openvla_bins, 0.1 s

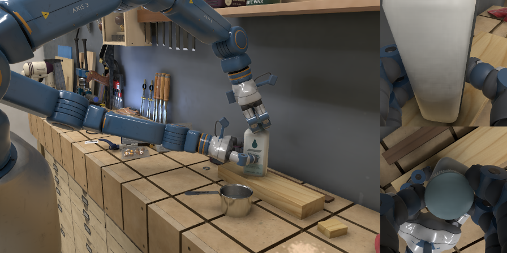R 173 -14 917, 34 90 26, 3 27 -96, 31, tips 0 -25 114, 22 27 117, -10 31 118. L 168 79 942, 96 22 -18, -23 26 -94, 37, tips 0 27 113, 17 -31 118, -13 -33 118. Camera 422, 0 -96 -27

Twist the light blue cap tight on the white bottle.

128 128 128 128 128 128 37 128 128 128 128 128 128 128 128 128 128 128 128 128 128 128 49 128 128 128 128 128 128 128 128 128
